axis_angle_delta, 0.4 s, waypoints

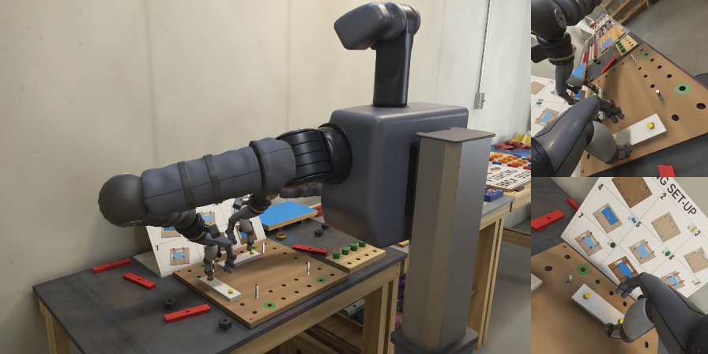R 518 90 56, -3 -1 -100, 98 22 -4, 57, tips 15 11 124, 24 83 126, 7 83 125, -10 41 65, -21 40 59. L 396 234 54, 0 -2 -100, -24 97 -2, 45, tips 15 -17 124, 24 -76 125, 6 -77 125, -10 -41 66, -21 -39 59. Base. Camera -595 761 628, 80 -55 -26, -56 -83 0

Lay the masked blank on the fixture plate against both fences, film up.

right position: 2.4 -5.1 1.5; rotation: -0.04 0.12 0.99 16.4; gripper: 8.2; thumb: 0.0 -1.3 0.0; index: 0.0 1.3 0.0; middle: 0.0 1.1 0.0; ring: 0.0 -0.1 0.1; little: 0.0 0.0 -0.1
left position: 0.2 -1.9 3.0; rotation: 0.00 0.07 1.00 17.7; gripper: 3.6; thumb: 0.0 -0.6 -0.1; index: -0.1 0.5 -0.1; middle: 0.0 0.4 0.0; ring: 0.0 0.0 0.0; little: 0.0 0.0 0.0
